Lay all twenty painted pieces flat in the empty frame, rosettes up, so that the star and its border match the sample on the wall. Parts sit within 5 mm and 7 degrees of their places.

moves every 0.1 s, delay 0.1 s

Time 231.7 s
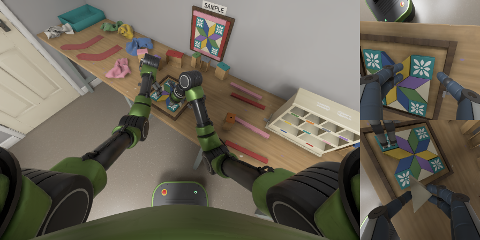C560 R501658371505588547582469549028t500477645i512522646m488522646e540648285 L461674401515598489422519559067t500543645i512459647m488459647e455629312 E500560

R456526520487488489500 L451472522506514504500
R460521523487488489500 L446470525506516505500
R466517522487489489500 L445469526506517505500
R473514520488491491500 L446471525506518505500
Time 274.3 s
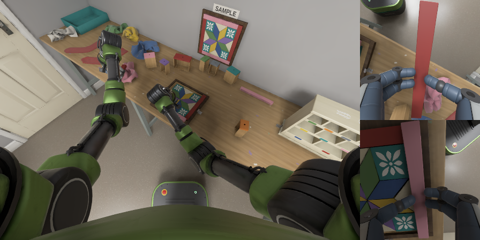C560 R487681368500600500441501420015t500483629i512515631m488516631e527643285 L409649406500600500402500522015t500516629i512484631m488484631e437619320 E500560

R503502501
R503501501
R502501500
R501502500
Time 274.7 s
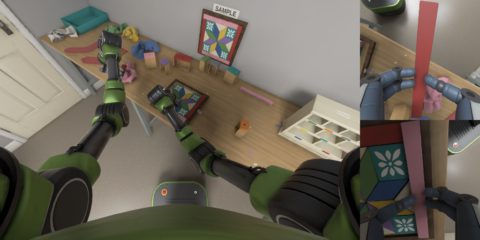C560 R487683368501600501441501420015t500483629i512515631m488516631e527644285 L409649406500600500402500522015t500516629i512484631m488484631e437619320 E500560

R501503499
R503503498
R504503496
R504502496
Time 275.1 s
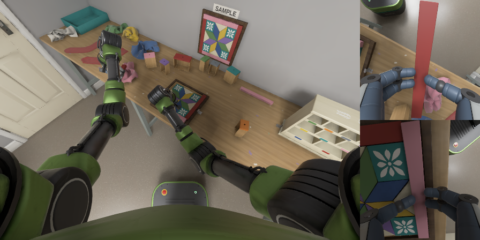C560 R488684368501600500441501420015t500483629i512515631m488516631e527644285 L409649406500600500402500522015t500516629i512484631m488484631e437619320 E500560

hold
R502499498
hold
hold
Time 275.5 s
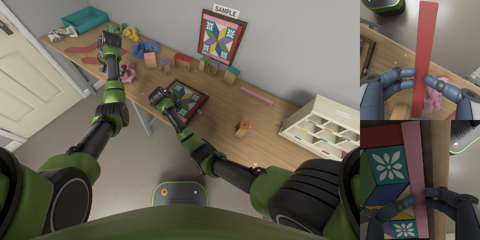C560 R488684367501600501441501420015t500483629i512515631m488516631e528644284 L409649406500600500402500522015t500516629i512484631m488484631e437619320 E500560

hold
Rt500504498i500497499m500497499
Rt500501500i500499500m500499500
Rt500499500i500501500m500501500
Rt500497500i500503500m500503500
Rt500495500i500505500m500505500
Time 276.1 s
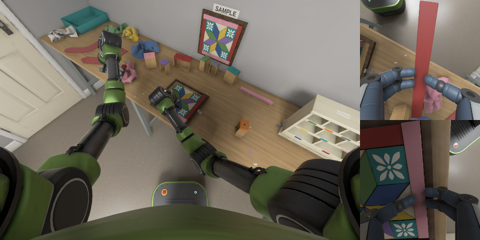C560 R489684367501600501441501420015t500483629i512516631m488516631e528644284 L409649406500600500402500522015t500516629i512484631m488484631e437619320 E500560

Rt500494500i500506500m500507500
Ri500505500m500505500
Rt500497501
hold
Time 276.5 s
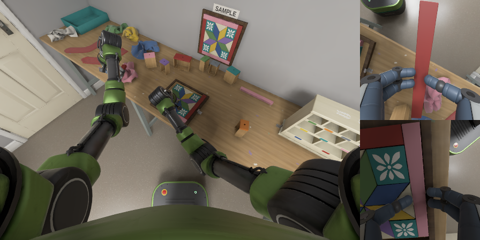C560 R489684367501600501441501420025t500478629i512520631m488521631e528644284 L409649406500600500402500522015t500516629i512484631m488484631e437619320 E500560

hold
R501499499
R501497499
R501494499
R501490499
R501486499 L503498499
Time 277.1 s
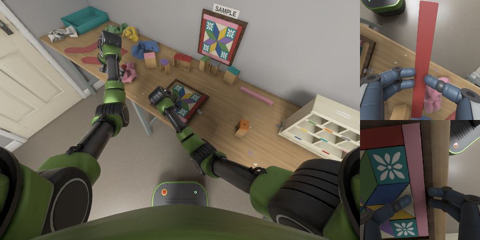C560 R489684367501600501441501420029t500476630i512523631m488523631e528644284 L409649406500600500402500522015t500516629i512484631m488484631e437619320 E500560

R501481499 L508499499500501500500
R506480500 L516500499500503500500
R518483503 L526504500500504500500
R535489507499501500500 L536509500500506500500
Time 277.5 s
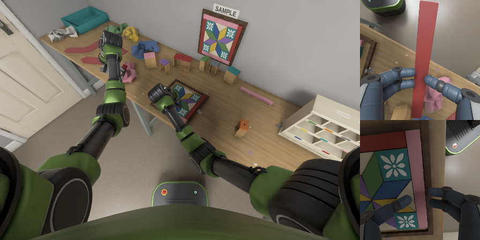C560 R489678368500600501441501420029t500476630i512523631m488523631e528644285 L410649406501600500403501523015t500516629i512484631m488484631e438619320 E500560

R551494511 L546514501500507500500
R563496515500502500500 L553516502500509500500
R571497517500502500500 L555518502500510500500
R577498518500502500500 L556520501500510500500
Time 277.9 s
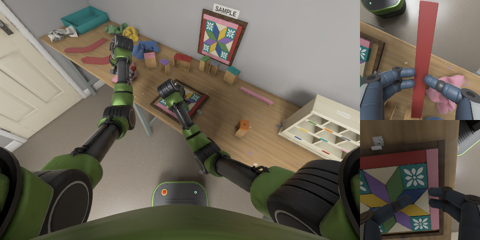C560 R502676371500600500440500420029t500476630i512523631m488523631e533646285 L424653407501600500405501530015t500516629i512484631m488484631e444622319 E500560

R579498519500502500500 L555521501501510500500
R580499519501503499500 L556521502501509500500
R580499519 L555522502500509500500
R580499519501502499500 L555522502500509500500
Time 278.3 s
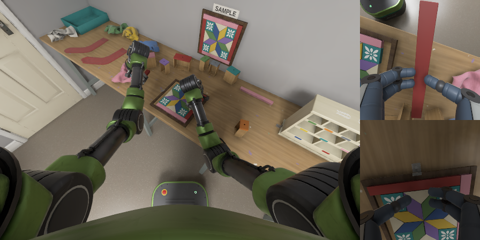C560 R527675377500600500438500422029t500476630i512523631m488523631e543647286 L441660408500600500409500541015t500516629i512484631m488484631e452625316 E500560

R580499519500502500500 L554523502500510500500
R580500519500502500500 L553523501500510500500
R580500519 L551523501500509500500t500493496
R580501519 L547522501501508500500
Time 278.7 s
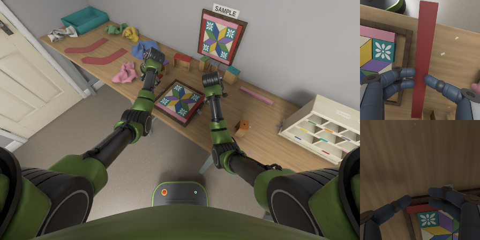C560 R554675384500600500436500423029t500476630i512523631m488523631e552647289 L459668409500600500414500551015t500516629i512484631m488484631e459625315 E500560

R579501519 L541521501501507500500
R579501519 L533519500500505500500
R579501518 L523515500500504499500
R579501518 L514511500
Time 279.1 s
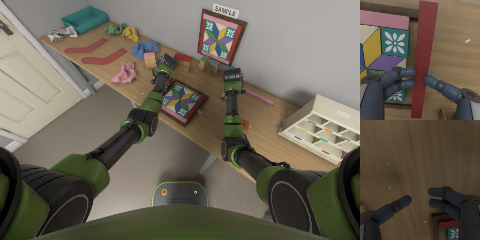C560 R580676391500600499435499424029t500476630i512523631m488523631e561644294 L473675409499600500418500558015t500516629i512484631m488484631e466623315 E500560

R579502519501499499500 L507507499
R577502518501498499500
R575503518
R570503516501498499500
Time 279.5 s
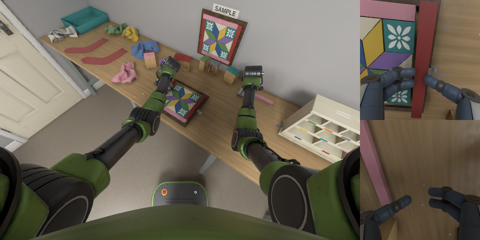C560 R606677397500600499436500423029t500476630i512523631m488523631e572637301 L477679409500600500419500559015t500516629i512484631m488484631e467622315 E500560

R562504514501497499500
R550504511
R536504508501498500500
R523504505
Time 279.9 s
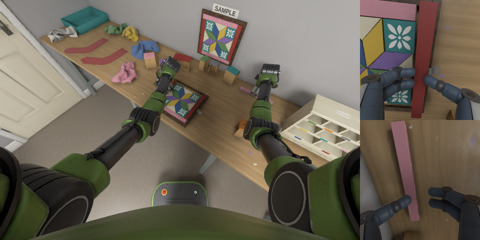C560 R628679402500600500438500421029t500476630i512523631m488523631e583628308 L477679409500600500419500559015t500516629i512484631m488484631e467622315 E500560

R512503502
hold
hold
hold
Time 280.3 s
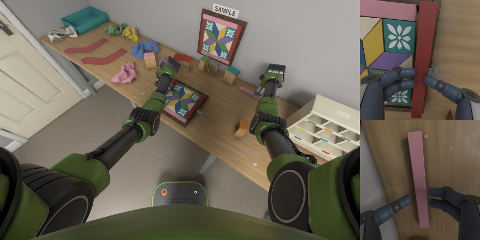C560 R634681404500600500439500421029t500476630i512523631m488523631e587623310 L477679409500600500419500559015t500516629i512484631m488484631e467622315 E500560

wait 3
R497498499
hold
hold
R498498498
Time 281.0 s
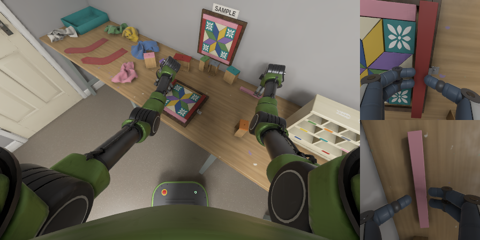C560 R634681404500600500439500421029t500476630i512523631m488523631e587624310 L477679409500600500419500559015t500516629i512484631m488484631e467622315 E500560

hold
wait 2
R499499499 L498500498500500501500
R499500499 L498502497
R498502499 L498504497
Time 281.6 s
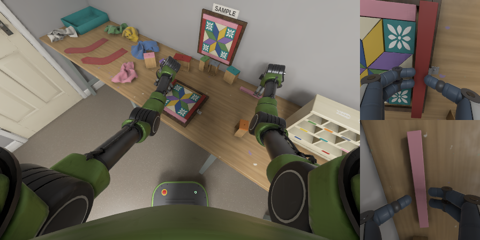C560 R633680404500600500439500421029t500476630i512523631m488523631e587624310 L477679409500600500419500559015t500516629i512484631m488484631e467622315 E500560

R498502499 L498506496
R498503499499499499500 L498506497
R498503499 L498506498
R498503499 L500505498
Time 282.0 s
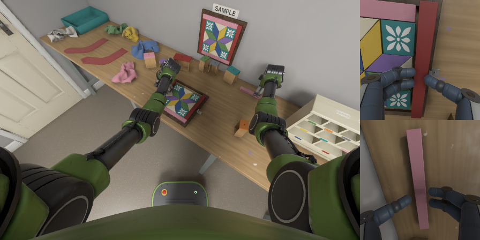C560 R633682404500600500439500421029t500476630i512523631m488523631e587624310 L477681409499600500419500559015t500516629i512484631m488484631e467623315 E500560

R497504499 L502503497
R497504499 L503501496
R498504499 L502500496
R499505499 L501501497
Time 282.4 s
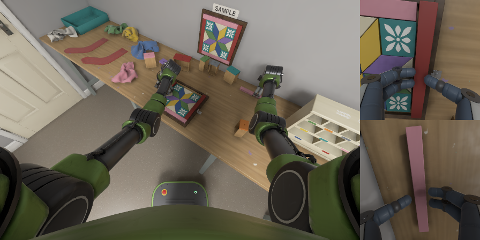C560 R633683404501600499440500420029t500476630i512523631m488523631e587623311 L478682408499600500419500559015t500516629i512484631m488484631e467623314 E500560

R499505499 L499502498
R499505499 L499503498
R499504499 L497503497
R499504498 L495502495
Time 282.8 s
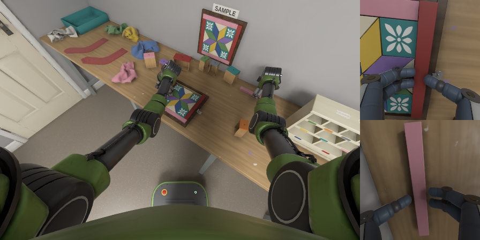C560 R633686404501600499440500420029t500476630i512523631m488523631e587623311 L478683408499600500419500559015t500516629i512484631m488484631e467623314 E500560

hold
hold
hold
hold
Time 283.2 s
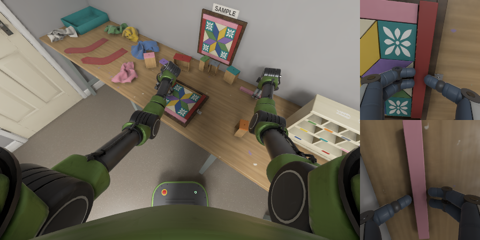C560 R633687404501600499440500420029t500476630i512523631m488523631e587623311 L477684407499600500419500559015t500516629i512484631m488484631e467625313 E500560

Rt500505500i500495500m500495500 Lt500495497i500504498m500503499
Lt500498499i500502499m500501499
Rt500505500i500495500m500494500 Lt500501500i500499500m500499500
Rt500505500i500494500m500494500 Lt500503500i500498500m500498500
Rt500505500i500494500m500494500 Lt500504500i500496500m500496500
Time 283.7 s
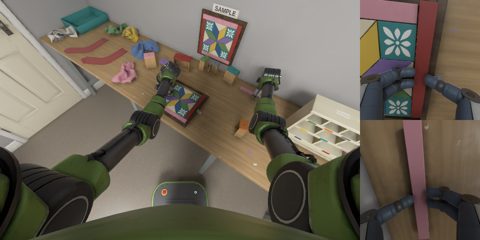C560 R633687404501600499440500420020t500481630i512518631m488518631e587623311 L477684407499600500419500559016t500516629i512483631m488483631e467625313 E500560

R499499499t500501499i500499499m500499499 Lt500506500i500494500m500494500
Rt500502498i500498498m500498498 Lt500505501
Rt500503498m500498498
Ri500497498m500497498
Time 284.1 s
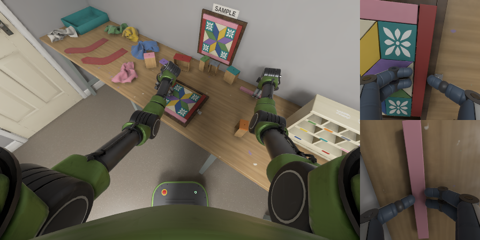C560 R633687404501600499440500420017t500483629i512516631m488516631e587623311 L477684407499600500419500559027t500522629i512478631m488478631e467625313 E500560

Ri500497499 Lt500501500
Rt500503499
Rm500496499 L499497499
L499495499
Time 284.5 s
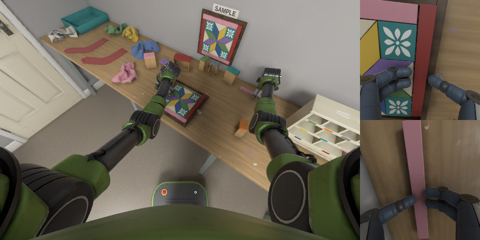C560 R633687404501600499440500420015t500484629i512516631m488516630e587623311 L477684407499600500419500559029t500523630i512477631m488477631e467625313 E500560

Rt500504498i500496498m500495498 L499491499
L499487498
Rt500505497i500495497 L499482498
L499478498
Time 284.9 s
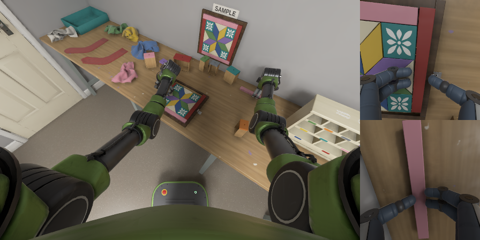C560 R633687404501600499440500420015t500484628i512516631m488516631e587623311 L477681407499600500419499559029t500523629i512477631m488477631e467625313 E500560

L500473499
R499498498 L500469499
L500464499
R499497499 L499462499
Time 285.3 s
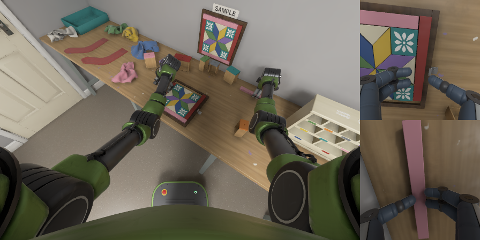C560 R633687404501600499440500420015t500484628i512516631m488516631e587623311 L477672407499600500419499559029t500523629i512477631m488477631e467625313 E500560

R499495499 L499467498
R499493499 L498475498
R499490499
R498488498 L499493499
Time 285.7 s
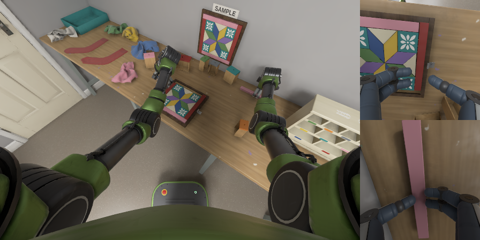C560 R633686404501600499440500420015t500484628i512516630m488516631e587623311 L477662407499600500419499559029t500523629i512477631m488477631e467623314 E500560

R498483498
R497479498
R490477496500502500500
R481477493500504500500
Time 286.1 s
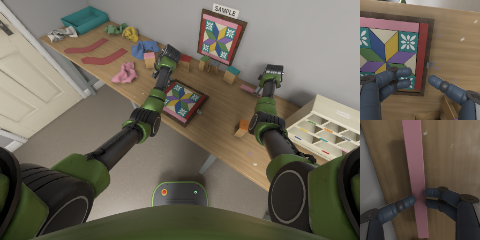C560 R633682404501600499440500420015t500484628i512516630m488516631e586624310 L477662407499600500419500559029t500523629i512477631m488477631e467623315 E500560

R467479488500507500500
R457479484500509500500
R446480480500511500500
R440480478500512500500
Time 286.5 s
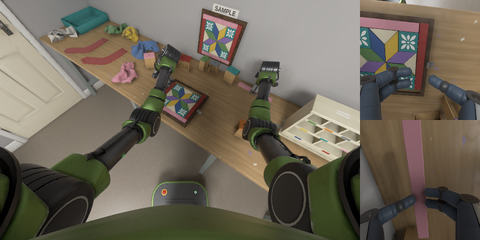C560 R622674401501600500434501425015t500484628i512516630m488516631e581629307 L477662407499600500419500559029t500523629i512477631m488477631e467623315 E500560

R436481476500512500500
R436482476499512500500
R441483478499511500500
R449485481499509501500
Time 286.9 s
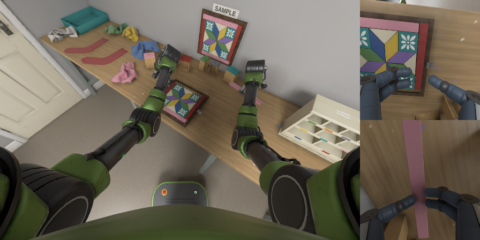C560 R602668393501600500424501435015t500484628i512516630m488516631e571637301 L477662407499600500419500559029t500523629i512477631m488477631e467623315 E500560

R462488486500507501500
R473492490
R485495494
R493498496499501500500
